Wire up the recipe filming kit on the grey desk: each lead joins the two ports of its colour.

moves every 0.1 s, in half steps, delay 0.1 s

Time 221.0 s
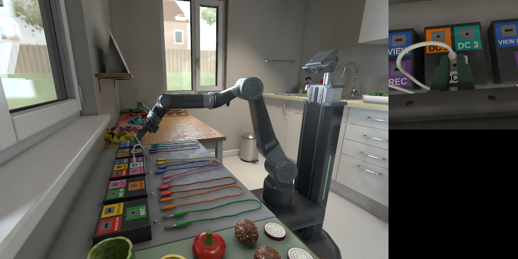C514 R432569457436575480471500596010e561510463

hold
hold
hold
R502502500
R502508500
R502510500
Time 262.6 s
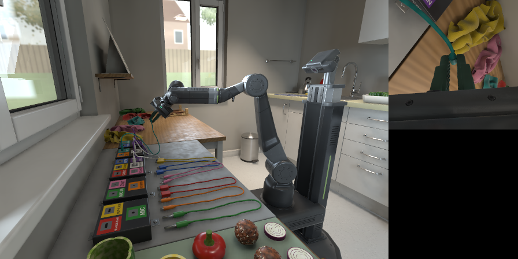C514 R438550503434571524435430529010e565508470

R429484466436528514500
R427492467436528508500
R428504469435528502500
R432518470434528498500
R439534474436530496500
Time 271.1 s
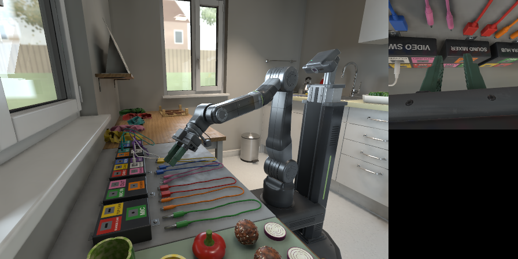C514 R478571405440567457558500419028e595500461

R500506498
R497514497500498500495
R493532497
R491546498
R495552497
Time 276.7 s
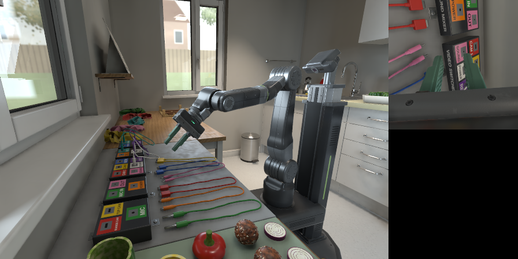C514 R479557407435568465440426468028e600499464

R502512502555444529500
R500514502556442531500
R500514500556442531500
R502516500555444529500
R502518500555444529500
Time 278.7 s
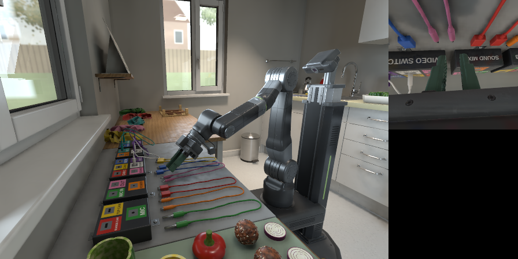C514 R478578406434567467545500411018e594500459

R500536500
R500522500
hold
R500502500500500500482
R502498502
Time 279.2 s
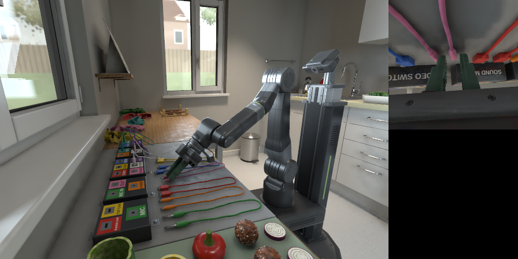C514 R477585406434567467545500411018e590501457

hold
hold
hold
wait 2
R502486502
R504472501
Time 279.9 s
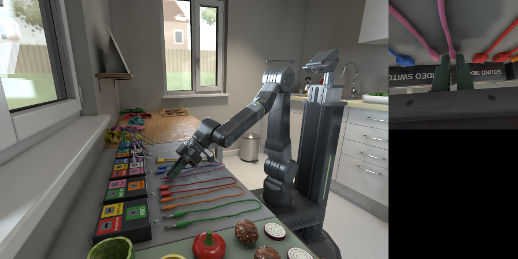C514 R478584406434567467545500411008e591501457

R509452504493508497500
R511438506484518491500
R510432508469534482500
R506436507458548476500
R500440508454556475500
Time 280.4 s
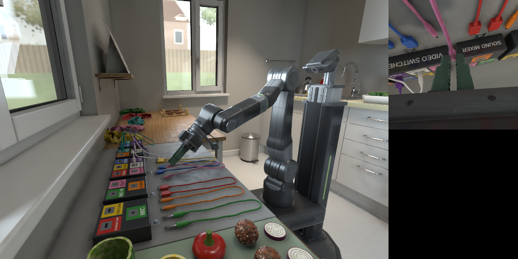C514 R480569408434568468521476405008e598500462

R496446509451558474500
R492450508449558474500
R487454507449558474500
R481458506450560476500
R474462504450560476500
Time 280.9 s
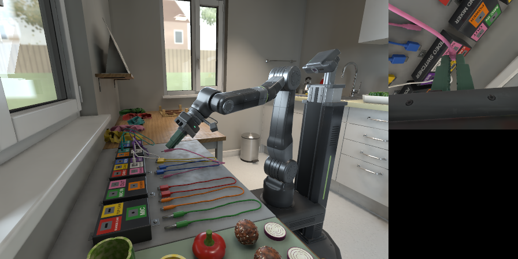C514 R477556410435570472462438431008e598500462

R470466502450560476500
R467470501450560476500
R463476498450562478500
R460480496450562478500
R458486497450562478500
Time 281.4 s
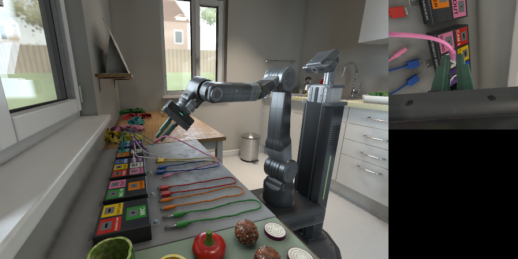C514 R468549409435572475428432490008e592500459

R456490497450562478500
R456496495451562480500
R458504495451562480500
R460512494449564481500
R462522494451564482500
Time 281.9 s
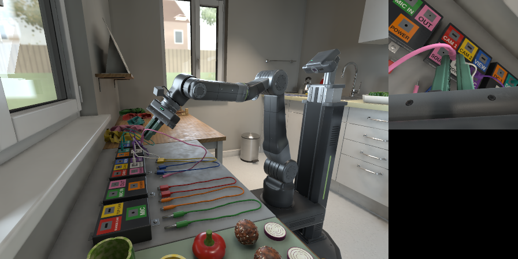C514 R455549408437575479434464566008e579504452

R464536496453562484500
R468548495456556485500
R476560495467542489500
R485564497478528493500
R492552500489514496500
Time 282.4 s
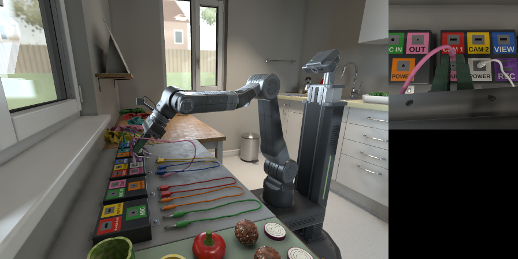C514 R447563406438576481469498595008e570508448

R498534500
R502516500
hold
hold
hold
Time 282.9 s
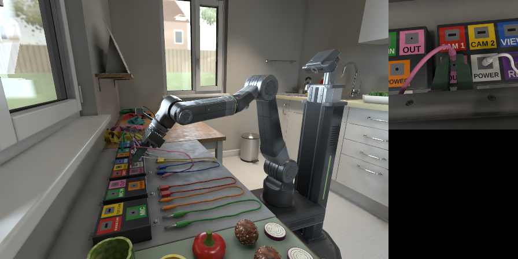C514 R447568406438576481471500596008e569508447

hold
hold
hold
R500504500
R502508500
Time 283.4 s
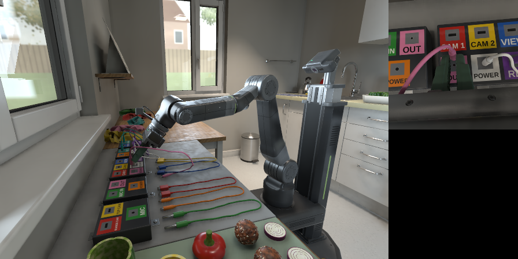C514 R447568406438576481470500596008e569508447

R502510502
R502508502500502500500
R502508502
R502508500
R500508500
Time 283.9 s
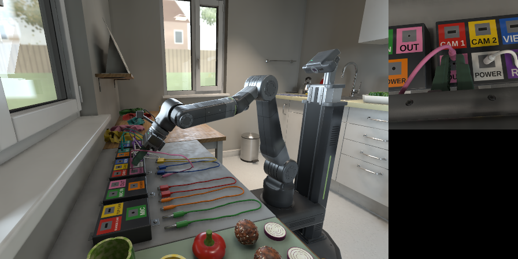C514 R447571406438576481471500596008e569508447

R500510500
R502514502
R502518502
hold
hold
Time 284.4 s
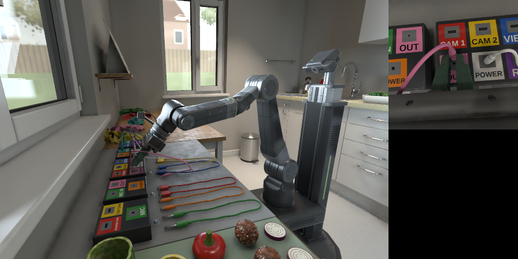C514 R447572406437575481471500596000e569508447

hold
hold
hold
hold
R502500502
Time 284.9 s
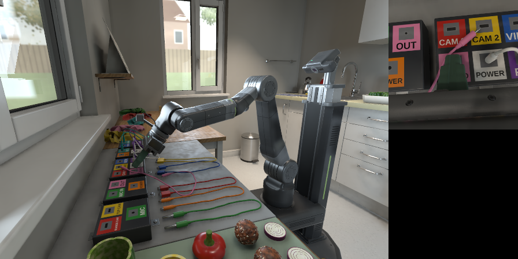C514 R447574406438576481471500596000e568509446

R502504502
R502508502
R502510502
R502510500
R502508500
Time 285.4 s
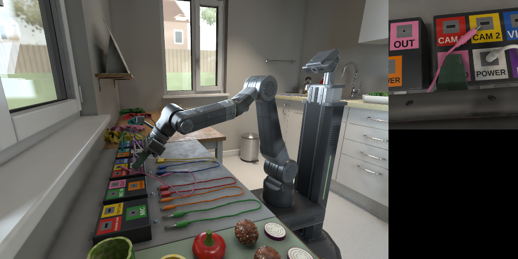C514 R447576406438576481471500596000e568509446

R500508502
R500506502
R500508502
R500510502500500500500
R500512502
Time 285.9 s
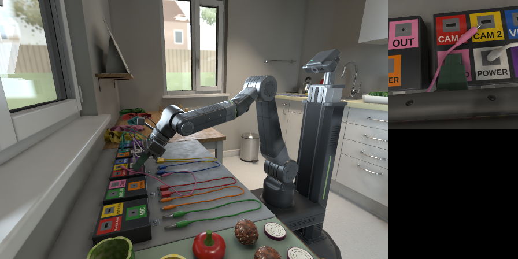C514 R447577406437575481471500596000e568509446

hold
hold
R502494502500500500500
R507472503
R511442504504498501500
R513426505511492504500
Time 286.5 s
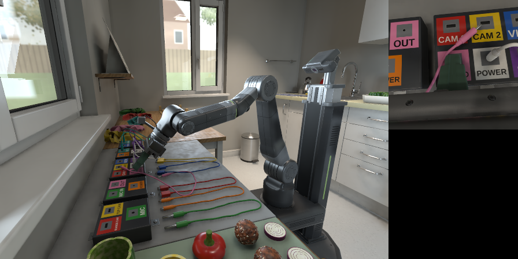C514 R448573406437575481471500596000e570508447

R510432506533476509500
R504444507554460515510
R501458506567454516508
R499468504570452513512
R497476503574452509500
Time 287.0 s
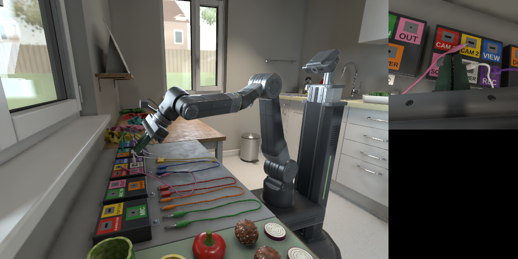C514 R449559407433574491450464578010e573507447

R495480503575452504507
R495484503573454498500
R493486504574454494516
R491488504576454490500
R491492504575454486503
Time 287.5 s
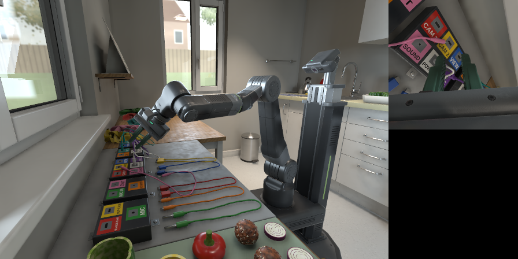C514 R447553408431571514428431502022e568510440

R488496503574454482500
R486500503573456478500
R482506502572458472500
R482510502569458469500
R480518500557464471500
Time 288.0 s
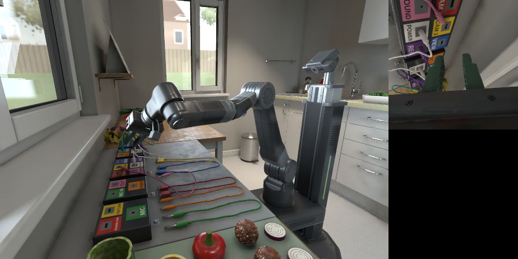C514 R443554408436569535431470434025e559518432

R480524500544474476500
R482526500526486486500
R487524499509494496500
R496512501502498500500
hold
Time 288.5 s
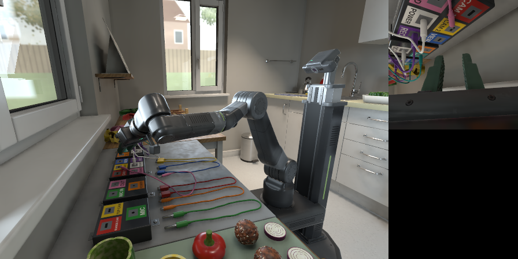C514 R438560408440567543442500419025e553523428

hold
R498506502
R497516505500500500497
R493532506
R491546506498502500500
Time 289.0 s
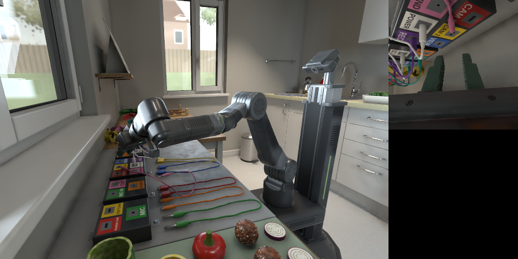C514 R437564408440567543442500419025e552524428

R493554506
R497552505
R499538504
R500524502
hold
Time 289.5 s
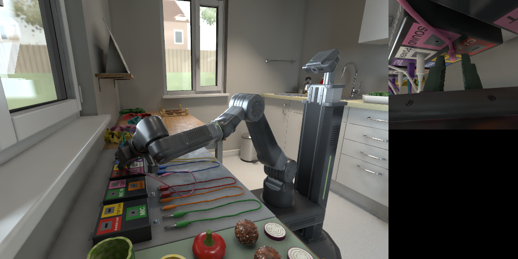C514 R436576409440567543441500419022e550525427

R502500502500500500478
R502500502
hold
hold
R500500500500500500500
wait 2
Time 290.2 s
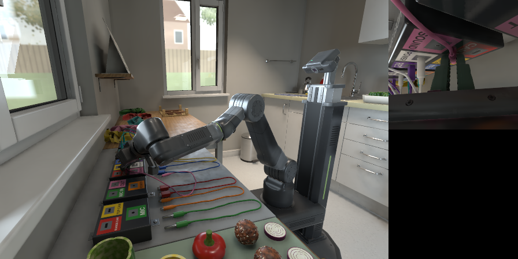C514 R436576409440567544441500419009e550525427

hold
R509490504
R518478506498500500500
R532462507491506506500
R544454507482512512500
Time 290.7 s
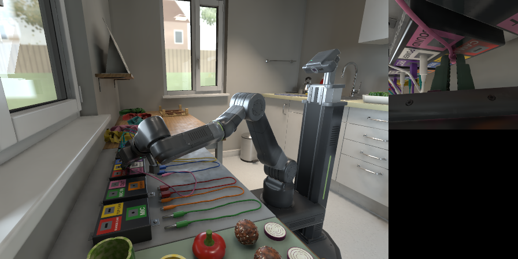C514 R438574410440567543441499419009e554522429

R548446502465520520500
R542446497451530527500
R533448493443534529500
R525450491440536527500
R520452489436538524500
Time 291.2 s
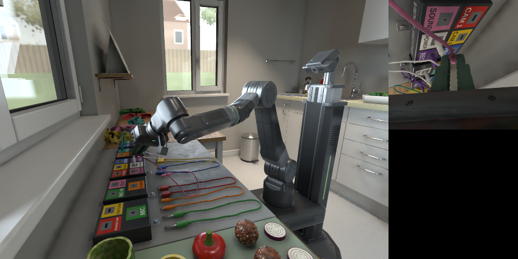C514 R449560409434568531429456445009e567512437

R516456490435538520500
R513460495432538517500
R510464498432540515500
R508472500431542511500
R504478501430542507500
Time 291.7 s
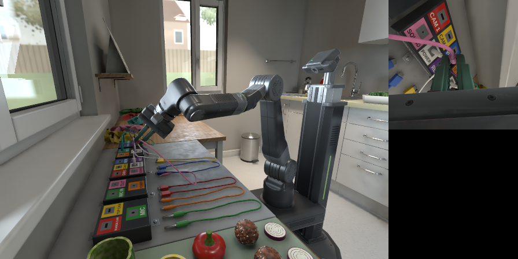C514 R452550407430571512430429511009e574507444

R500486502429544503500
R497494503428544499500
R492508502429544495500
R490520500430544491500
R487538499436542487500
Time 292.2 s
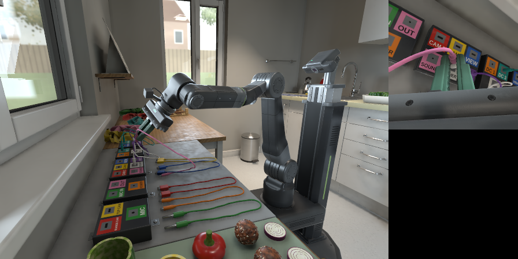C514 R451548407431573495446455571009e576506448

R485552497442538486500
R485564497459528489500
R489566498476518491500
R496552499489508496500
R500534500496502499500
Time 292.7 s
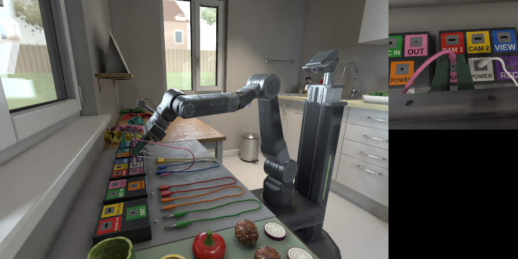C514 R447565406436575481471499596009e571508448

R502516502
hold
hold
hold
hold
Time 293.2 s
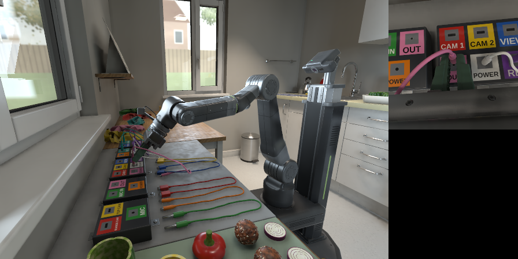C514 R447568406436575480471500596009e570508448

R500502500
R500506500
R502508500500500502500
R504508499
R502508500
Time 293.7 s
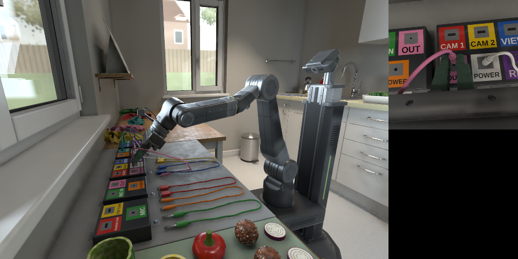C514 R447569406436574481471500596009e570508447

R500508500
R500508500
R502508502
R502510502
R502510502
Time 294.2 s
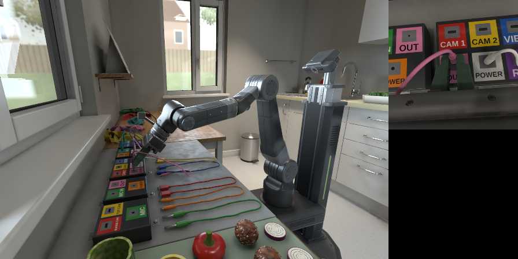C514 R447572406436574481471500596009e570508447

R500514500
R500512500
R500514500
R500514500
R500518500
